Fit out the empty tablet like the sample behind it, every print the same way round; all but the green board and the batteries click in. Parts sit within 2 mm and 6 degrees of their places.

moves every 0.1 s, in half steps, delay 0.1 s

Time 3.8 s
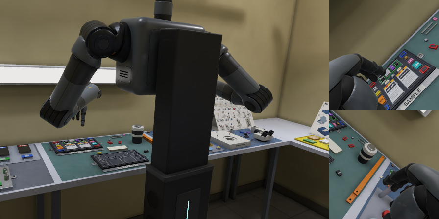C512 R538585620499600500441499581096t517487622i529606624m506607625r482607621e594544521 L402601598500600500536500407096t517513622i529394623m506393625r482393621e413563485

L549462467501510503500
L559454461499512502500
L559454461500510500500
L552460467500510500500
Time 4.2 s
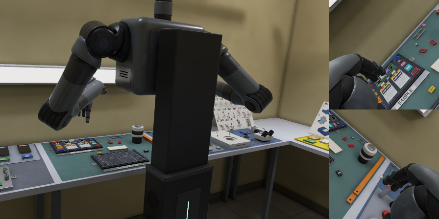C512 R538585619499600500441499581096t517487622i529606624m506607625r482607621e594544521 L413592591500600500529500404096t517513622i529394623m506393625r482393621e414564479

L539470473498508499500
L528478481
L515490490500502500500
L505496498500502500500
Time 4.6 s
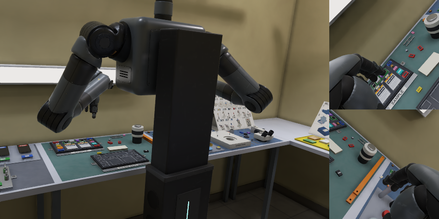C512 R538585619499600500441499581096t517487622i529606624m506607625r482607621e594544521 L421586586500600500525500403096t517513622i529394623m506393625r482393621e415564477

hold
hold
B500500501
B498500509
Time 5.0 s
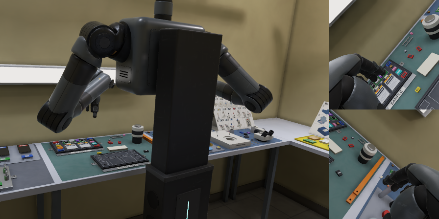C512 R538585620499600500441499581096t517487622i529606624m506607625r482607621e594544521 L421586586500600500524500403096t517513622i529394623m506393625r482393621e414564477

B494500523
L499500497 B490500541
R497498496 L498498495e493496496 B486499555
B484499565
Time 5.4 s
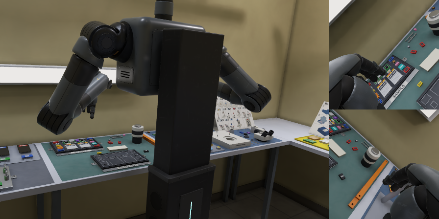C512 R530586620499600500435499576096t517487622i529606624m506607625r482607621e593544528 L416586576500600500532500405096t517513622i529394623m506393625r482393621e419564464

B483499569
L501500498 B483499569
L500500500500498500500 B483499565
B486499557
